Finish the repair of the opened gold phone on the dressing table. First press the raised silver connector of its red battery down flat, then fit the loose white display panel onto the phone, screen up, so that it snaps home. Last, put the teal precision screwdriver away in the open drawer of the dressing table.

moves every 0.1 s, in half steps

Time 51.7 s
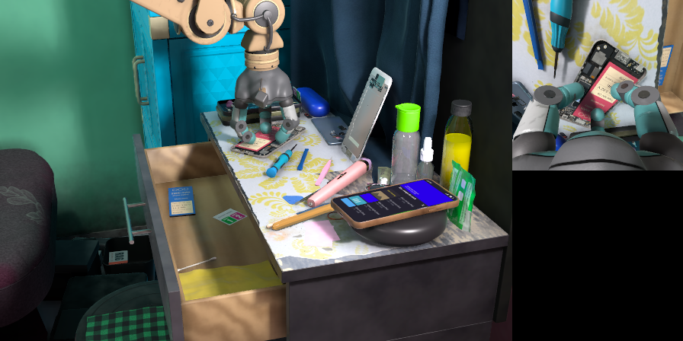C525 R499613531501600500415501553043t500468619i527516619m473516619e405515504

R502508499503500507500i503502502
hold
Rm498501501
hold
Rt500499501
hold
R500508500503500503500t500498501
hold
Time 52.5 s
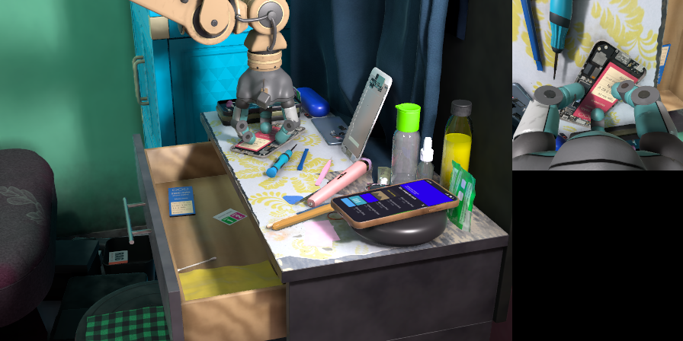C525 R499612531499600501415499553044t500469619i528516620m472516620e406516503

R500510500502498504500
hold
R500510500501496502500
R500510500501494502500
Rt500497502
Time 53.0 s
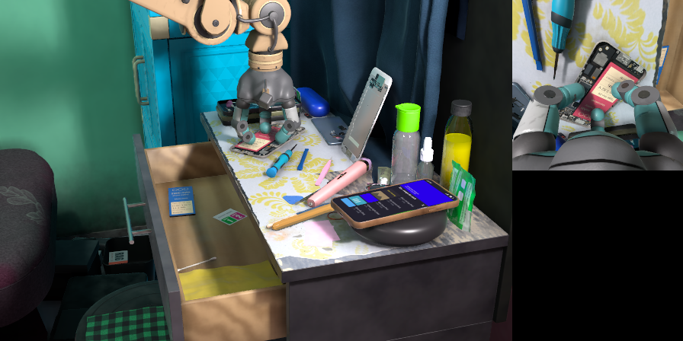C525 R499612531498600501414498550044t500469619i528516620m472516620e406517503

R500510500503496501500
hold
R500510500t500496502i502501500m501500500
hold
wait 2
Rt500495502
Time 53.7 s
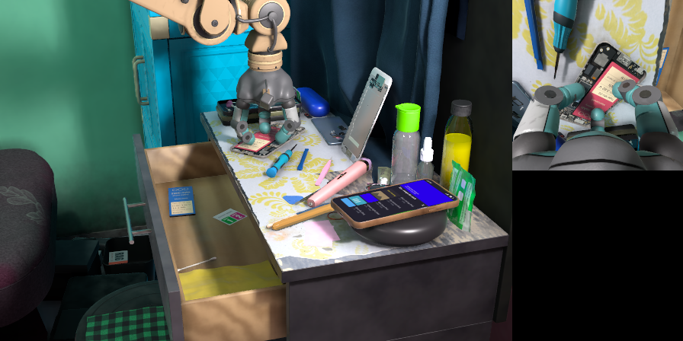C525 R499612531499600502413498549045t500469619i530517620m472516620e406516503

Ri500500501
R498510501500500500500i499500500
R498508501495500494500
R497510503492500486500t500495502
R497512503491500484500
R497516503491500484500t500501499i499499500
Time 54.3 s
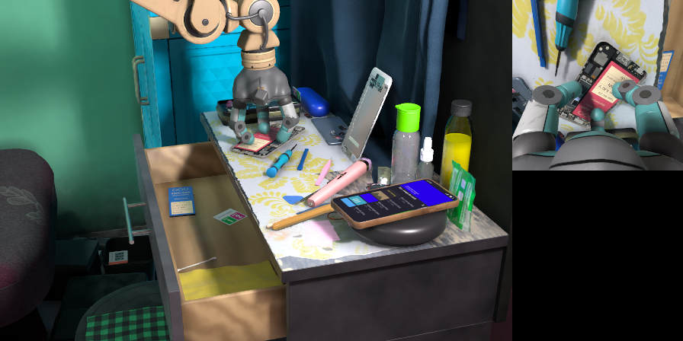C525 R498612531507600496413508549047t500464621i529517619m472516619e404512504

R499524503t500503498
R500530500
R502532499t500502499
R503534501i500500502
Ri501501503m498501503
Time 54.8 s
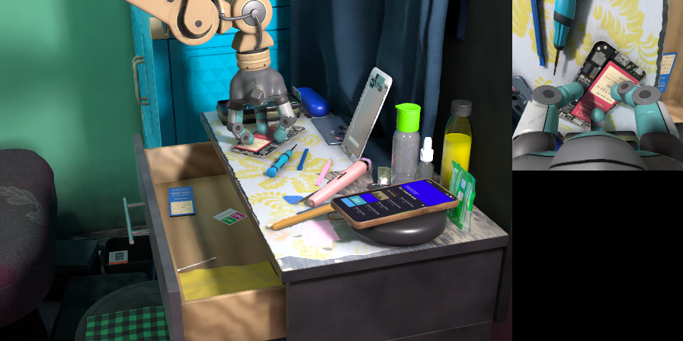C525 R498613532510599495413511549042t500467619i526515617m474515617e404511505

R504532500497500497500i502501504m497502503
Rm496502504
Ri503502504m495503504
Ri504502505m495503505
Rm494503505
Ri505503505m493504505
R506528499i506503505m493504505
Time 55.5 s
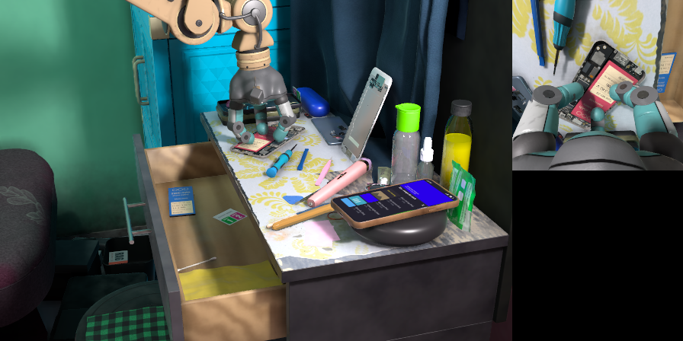C525 R498613532509599494413511549040t500467619i525515618m475515618e404512505

R506522499i507504505m492505505
R504516500i507504505
R504510500i508505505m491505505
R504504500i509505505m490506505
R504498498m489506505
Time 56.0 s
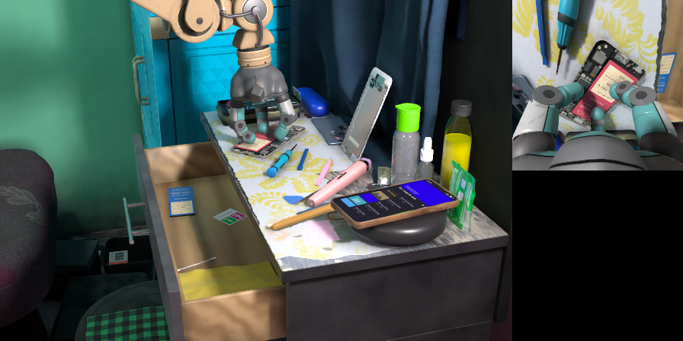C525 R498612532510599494413512549042t500467619i526515621m473515620e403511505

R502494499i509505504
R499492503i508505502
R497494512501504497500m494503501
R497496519501506497500i498499498m499501499
R498496521499506498500i495497497m505497497
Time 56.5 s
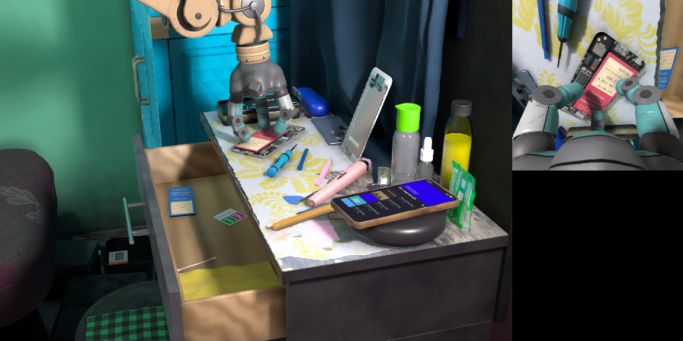C525 R498610534511599494415513551054t500467619i533519623m465520623e403509506

R497498519499504498500m507496496
Ri496498497
hold
hold
hold
R500504500
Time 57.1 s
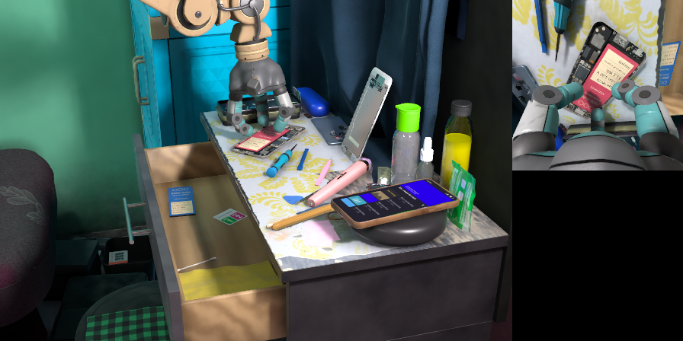C525 R498610536512599493416514552045t500467619i528516619m472516619e402509507

R500510500
R500512500
R500512500502500504500
R502510499503500507500
R503514497507500510500i500500501
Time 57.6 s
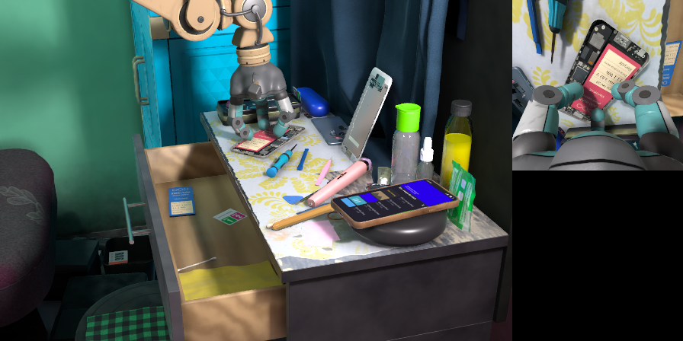C525 R498612536509599494415511552044t500467619i528516619m472516619e403512507

R503516497508500512500m500500501
R504520498506500513500
R504524498506500513500
R504526498507500510500t500504498i496498498m504497498
R504530498506500508500t500508497i491495495m509495495
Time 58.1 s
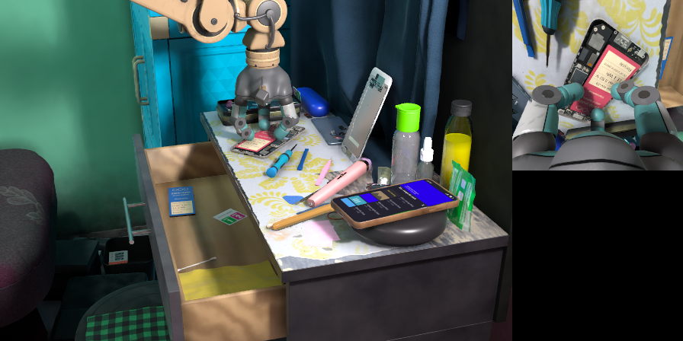C525 R499613536499600501415499552043t500468618i527516619m473516619e406518505

R502532499504500509500t500510496i488493493m512493493
Rt500508498i488493493m512493493
Rt500501501i493496496m507496496
Rt500495505i499499501m501499501
Rt500490507i504502504m496502504
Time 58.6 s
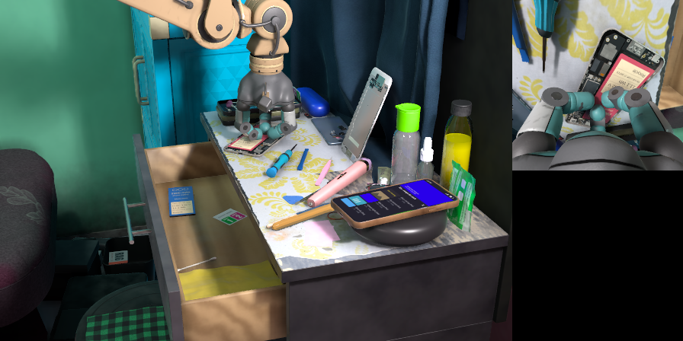C525 R499615535496600502415496552013t500484610i515509612m485509612e407521505

Rt500489508i507504505m493504505
Rt500488509i508505506m492505506
Rt500487509i509505506m491505506
Rt500487508i510506506m490506506
R501510502499500498500t500487508
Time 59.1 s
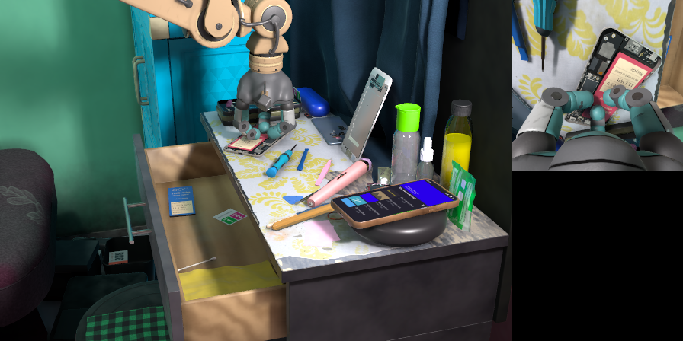C525 R499614535496600502415495552019t500482612i518510614m482510614e407521505

R501506502498500495500
R500500500495500494500t500488507
R498498501493500490500t500487507i509505505m491505505
R498494501494500487500t500487505i509505504m491505504
R498492501495500489500t500489504i509505504m491505504
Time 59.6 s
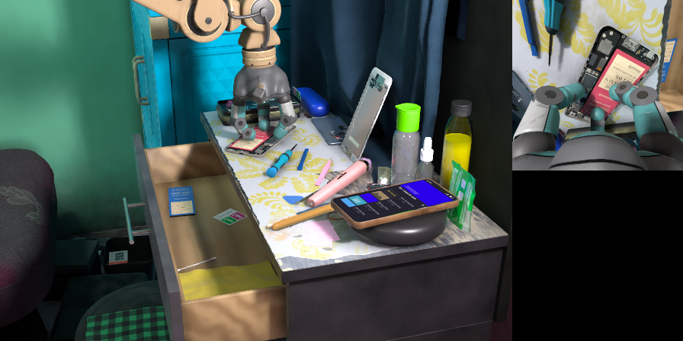C525 R498612536505600498415506552042t500467620i526515619m474515619e404514506

R498490501t500496501i508504503m493504503
R500484500t500501499m494503502
R502476499500502500500t500503499i501500500m499500500
R504472498500506500500t500503499i497499499m503499499
R506476499501512497500
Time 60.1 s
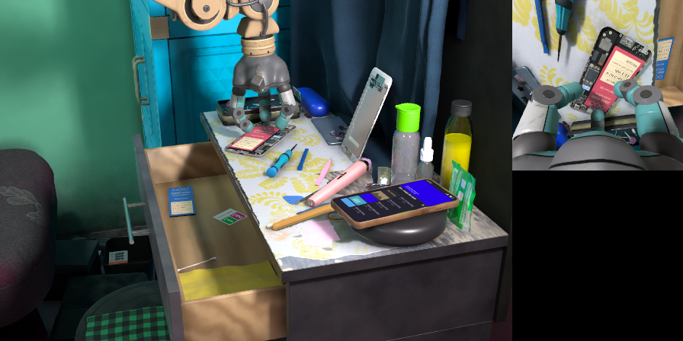C525 R499607536506600497417507555048t500467620i530518620m470518621e403511506

R513482501503520497500
R520484500505528496500i498499499m502499499
R522484499506532495500
R520482500506532495500
R518484501505528496500
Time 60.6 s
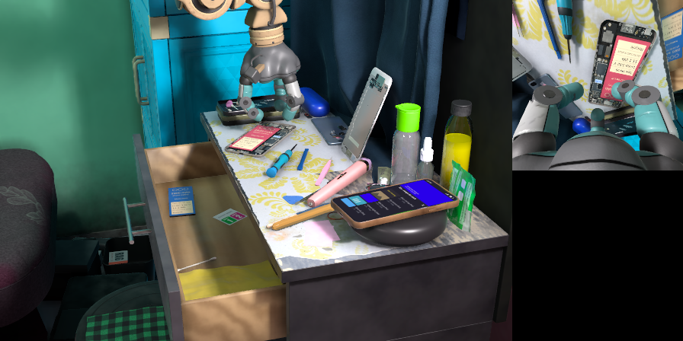C525 R504603536510600499435507575045t500467620i528516620m472516620e403511505

R513488501503522497500
R509492500503514497500
R504496500
R502498499500502500500
R500500500
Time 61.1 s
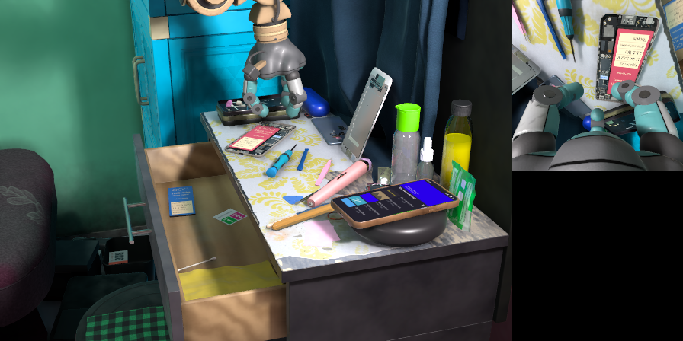C525 R506601536511599499442507581045t500467620i528516619m472516620e404511505

hold
hold
R513490485503498492500t500499500i501501500m499501500
R528482470505494482500t500495500i504502500m496502500
R543472454506492473500t500492500i507504500m493504500
R556466444507492466500t500489500i509505500m491505500
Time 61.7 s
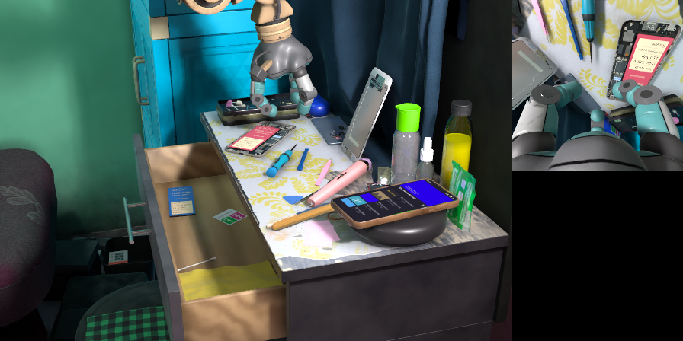C525 R512598530522597502440512579051t500464620i531518619m469518619e403507501

R561462440508492464500t500488500i511506500m489506500
R560462438508492464500t500488500i511507500m489507500
R554466445508492468500t500488500i512507500m488507500
R549470452507492471500t500488500i511507500m489507500
R537478461505494476500t500488500i511507500m489507500
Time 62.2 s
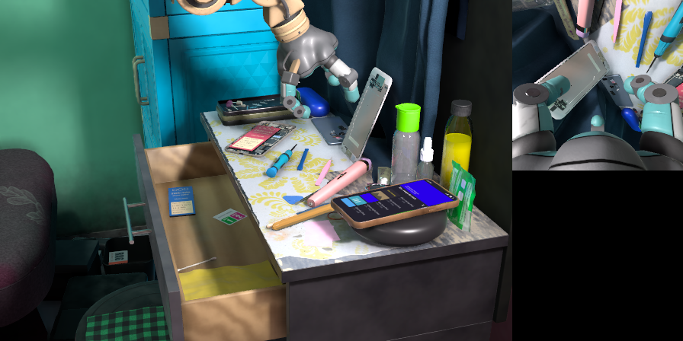C525 R527589515550586511440525576084t500447620i545526620m455526620e403501492

R525484473503496483500t500490500i509505500m491505500
R512492488
Ri504502500m496502500
hold
hold
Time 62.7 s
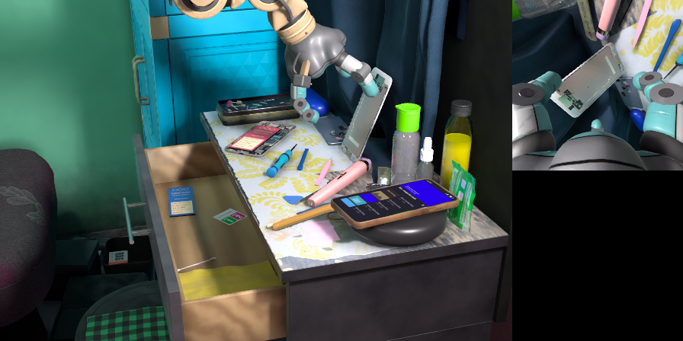C525 R530587511556582513440528575105t500437620i554531620m446531620e403501490

R509514500
R518530501
R522538501
R521534502499502498500
R517526503
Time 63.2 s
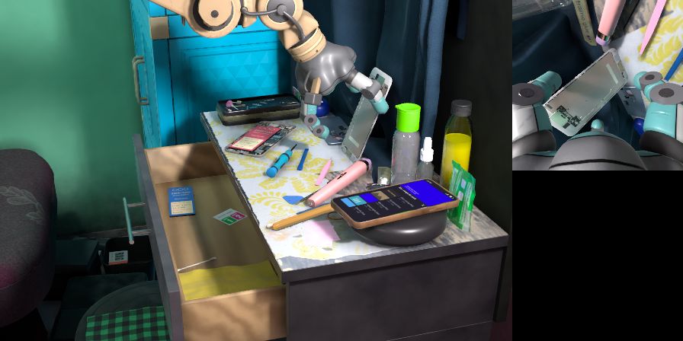C525 R535595512556582513441529575105t500437620i554531620m446531620e406509491

R515520504
R508512503
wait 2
Rt500501500i499500500m501500500
Rt500505500i496498500m504498500
R502498499t500508500i493496500m507496500
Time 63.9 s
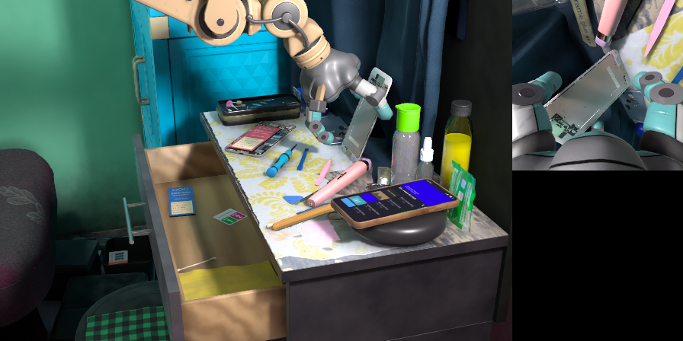C525 R537597512556582512441529575104t500438620i554531620m446531620e408513491

Rt500511500i491495500m509495500
Rt500501500i498499500m502499500
Rt500501500i498499500m502499500
Rt500501500i498499500m503498500
R500498500
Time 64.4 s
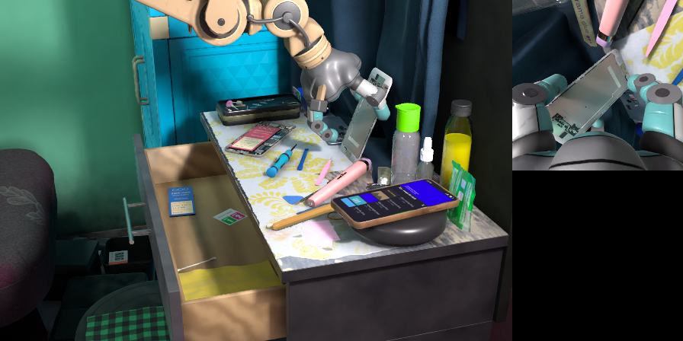C525 R537597512556582512441529575090t500444620i547527620m452528620e408514491

hold
R500496500t500502500
R503496501
hold
hold
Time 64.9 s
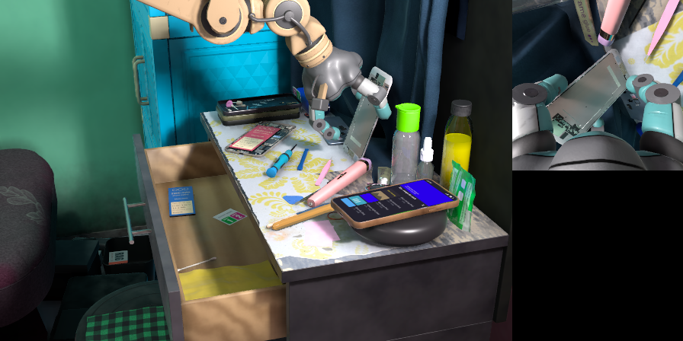C525 R537597512556582512441529575088t500445620i546527620m453527620e408514491

hold
R483494497
R466490493
R456486489
R458484490
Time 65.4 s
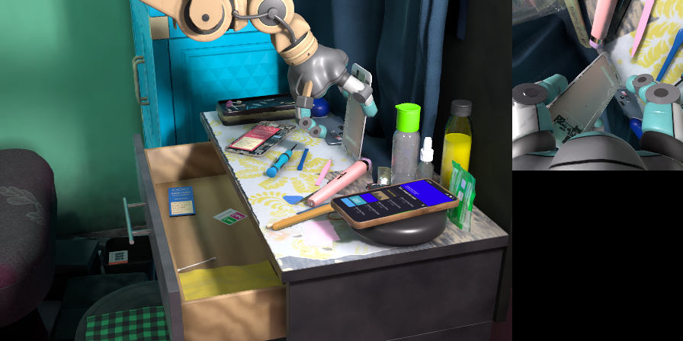C525 R530595511557582512441529575088t500445620i546527620m453527620e405507491

R463476490
R470470492
R478468495
R483474497
R490484498
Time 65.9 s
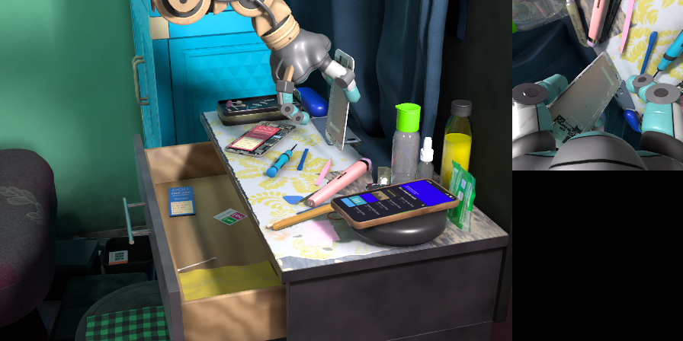C525 R524588510556582512441529575088t500445620i546527620m453527620e400496490

hold
hold
hold
R494498501501508502500
R486496504500516504500
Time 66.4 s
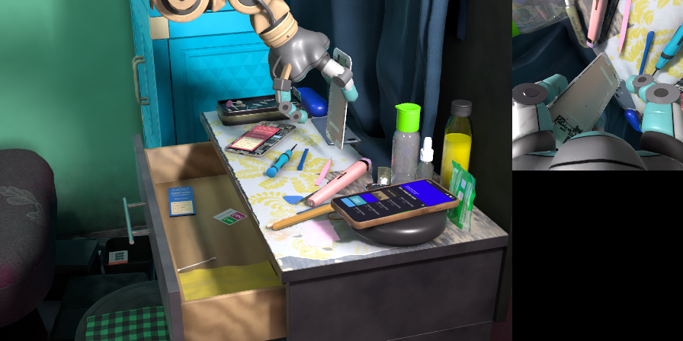C525 R523588509556582510444528578088t500445620i546527620m453527620e400495490

R479494507501526506500
R475494507500532509500
R473494508500536511500
R473496508500536511500
R474496510500536509500
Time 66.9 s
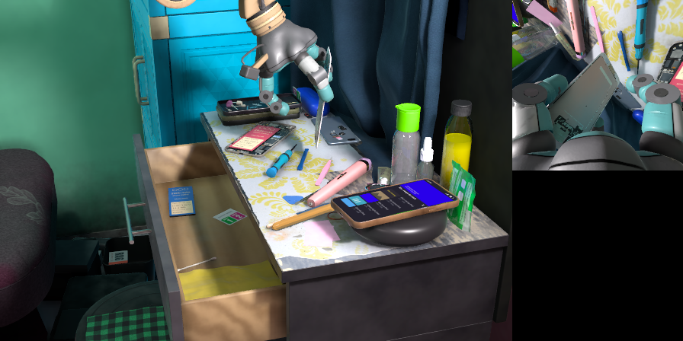C525 R516587512549587495468524592088t500445620i546527620m453527620e397493494

R475494507500536511500
R475494509502536510500
R476494506502536510500
R476496506502538510500
R477496508504536509500
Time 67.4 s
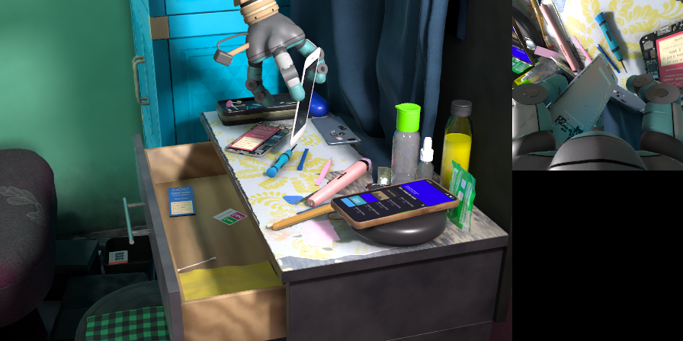C525 R510586514537591482499520598088t500445620i546527620m453527620e396492498

R477496508506536508500
R478496505506536508500
R480496505506536508500
R481496506506536508500
R481496506506536508500
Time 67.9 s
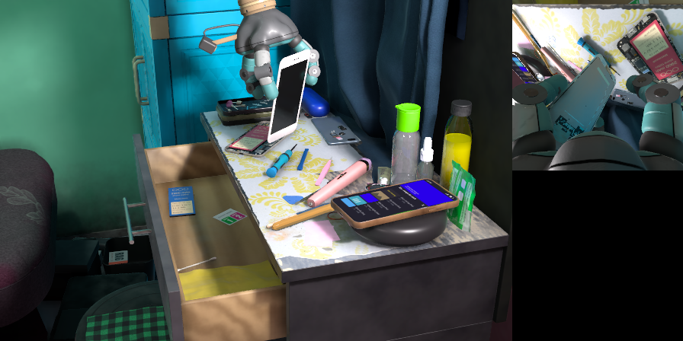C525 R505585515524594477528516595088t500445620i546527620m453527620e397494500

R481496506508536507500
R480498505507536506500
R481498502509536505500
R481498502509536505500
R481496502509536505500
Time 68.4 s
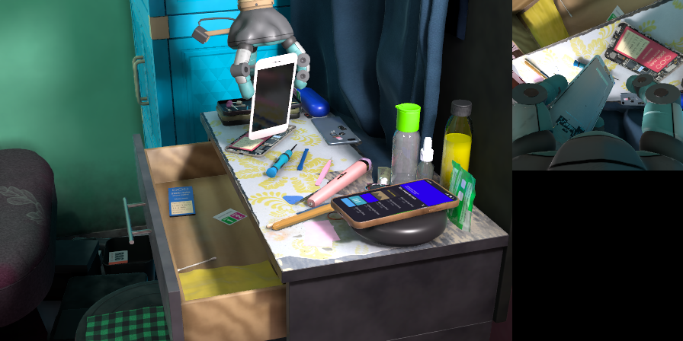C525 R500585516511597478557512581088t500445620i546527620m453527620e397495500

R482498504509536505500
R483498501511536504500
R484498498510536502500
R481498497510536502500
R482500499509536500500
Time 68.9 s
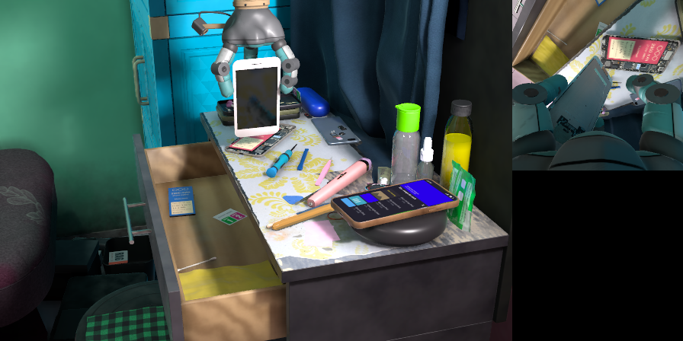C525 R495585517501599485583507555088t500445620i546527620m453527620e397494499

R484500498509536500500
R483498497511536500500
R481498497511534500500
R481498497511534500500
R483500497510536498500
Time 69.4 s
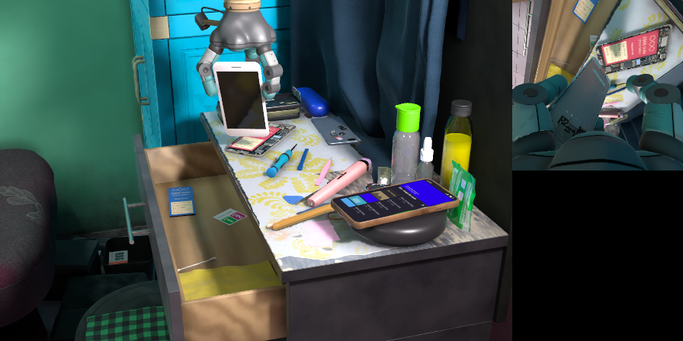C525 R490585516499600495597502525088t500445620i546527620m453527620e395490496

R484500494508532499500
R485500496506528499500
R490498498505522498500
R492498497504514498500
R495498498502506499500
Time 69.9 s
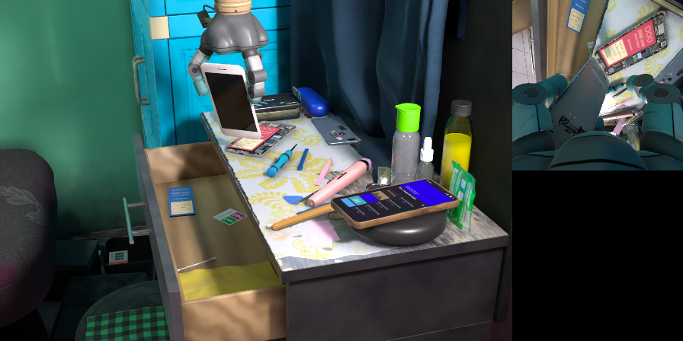C525 R487585515500600500600500504088t500445620i546527620m453527620e393486494

hold
hold
hold
R492512488501500502500
R488524479502500504500
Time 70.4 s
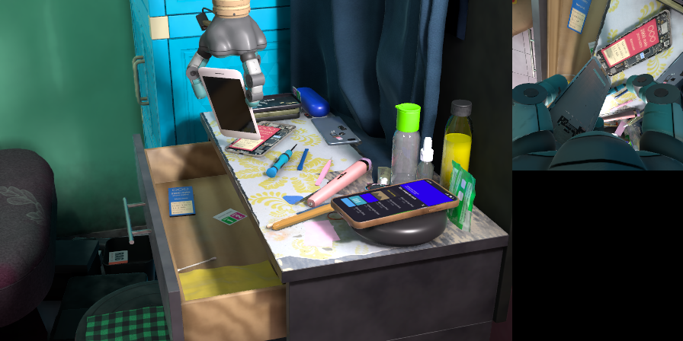C525 R486587514499600500600501504088t500445620i546527620m453527620e393486494

R489528481
R494528492
R501520502
R505512511
R510500522
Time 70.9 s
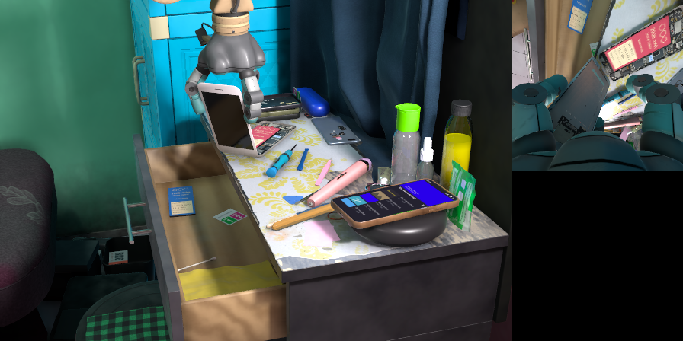C525 R486592514499600501600501504088t500445620i546527620m453527620e395489494

R517492532
R519490537
R518492540
R518496540
R520498539504500498500
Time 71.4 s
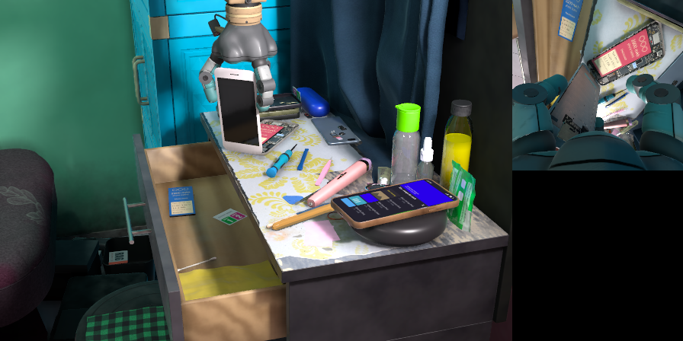C525 R491591524498600501600502504088t500445620i546527620m452528620e397494498

R520500539511500495500
R519502537518500492500
R516508536523498488500
R518514536528498485500t500502500i499499500
R517518534530500484500t500502499i498499499m502499499
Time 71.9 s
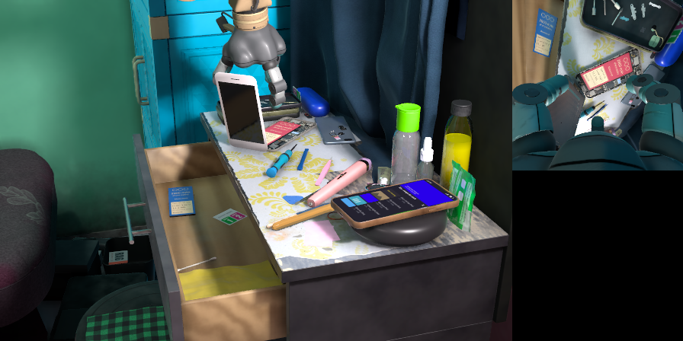C525 R497593534508598520599491504085t500447620i546526620m454526620e398496499

R516522530530500484500t500501500i499499500m501499500
R512524527528500485500t500501500i499499500m501499500
R510524522526500489500t500502500i498499500m502499500
R506516513518500492500t500501500i499499500m501499500
Rt500502500i497499500m503498500
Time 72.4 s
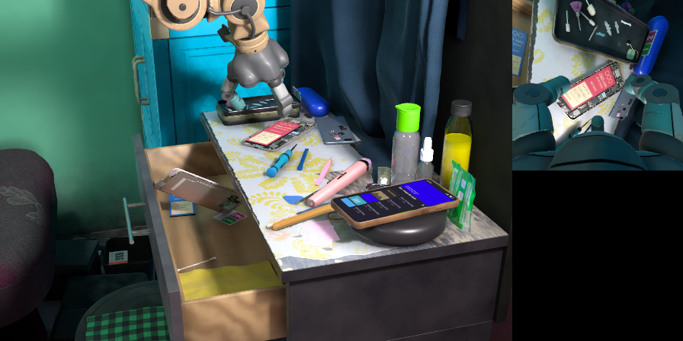C525 R500599540518590539598480501081t500449620i544525620m456525620e400499497

Rt500501500i499500500m501500500
hold
R500500500i501500500
hold
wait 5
R497502499496502502500t500501500i499499500m501499500
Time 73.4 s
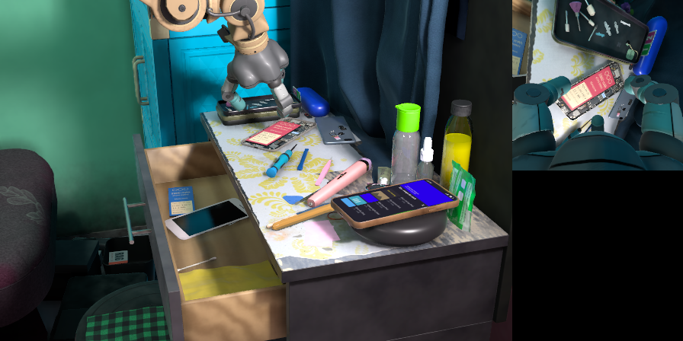C525 R500599540519590539598480501080t500449620i544525620m457525620e400499497

R497504499491504504500t500505500i496498500m504497500
R498506501486506508500t500508500i493496500m507496500
R497510499481508511500t500511500i490494500m510494500
R497512499479508512500t500512500i489494500m511494500
R497512499481508511500t500512500i489494500m511494500
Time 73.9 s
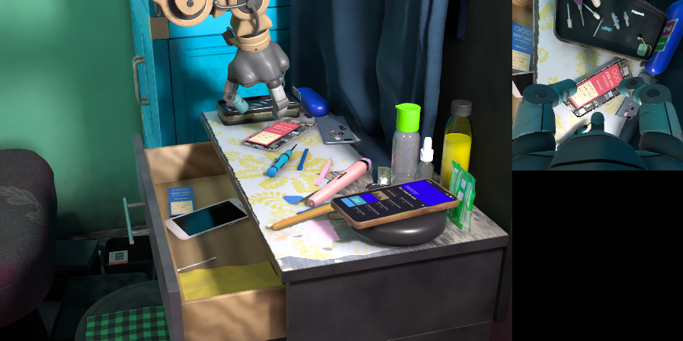C525 R499601540513596526599487497061t500460620i536521620m465520620e401502500

R497512499481508511500t500505499i496497499m504498499
R497510499479508512500t500511495i486492493m514492493
R497512499479508512500t500502500i498499500m502499500
R497510499481508511500t500502500i498499500m502499500
R497510499484508507500t500506498i492495496m509495496
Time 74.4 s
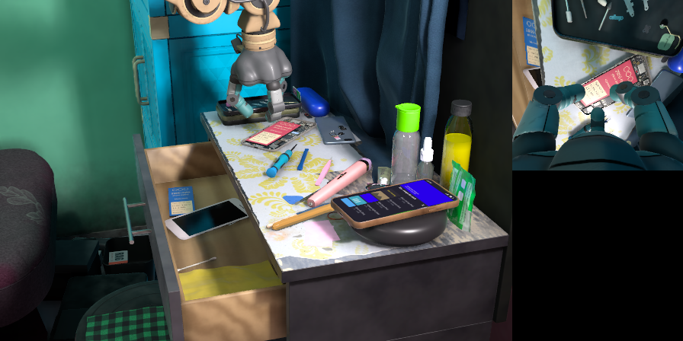C525 R499604539504600507600497491040t500469618i526515618m474515618e403509505

R497508499487506506500t500499501i502501501m499501501
R497512499491504504500t500501500i498499500m502499500
R499516498495502502500t500507497i490494495m509495495
R500518500t500499501i502501501m499501501
R500516500t500505498i494496497m507496497
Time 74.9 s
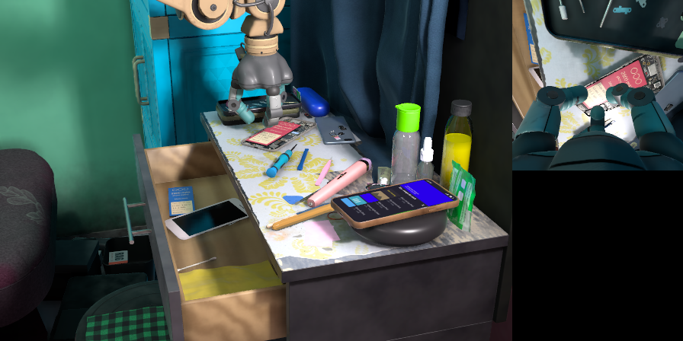C525 R498608539500600500599500488026t500475617i520511616m481511616e404514507

R498510501t500495503i507504504m493504504
R498504501i505503503
hold
hold
R500504500
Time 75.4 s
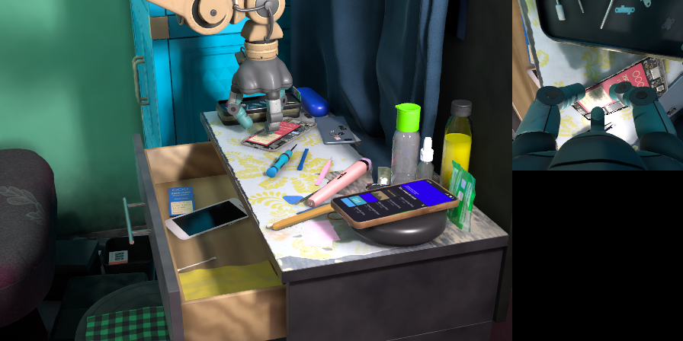C525 R498610539500600500599500488039t500470620i525515619m475515619e404515507

R500510500
R500514500
R499514498
R499508498
hold
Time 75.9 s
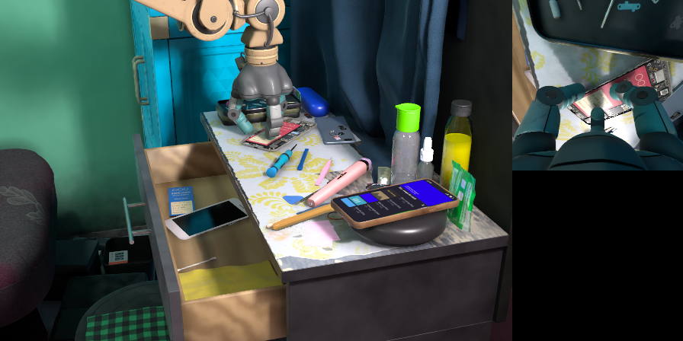C525 R498613539501600500599499488039t500470620i526515619m474515619e405517507

R496504495
R490504492
R488504488
R488504488
R489504490i501500501m499501501
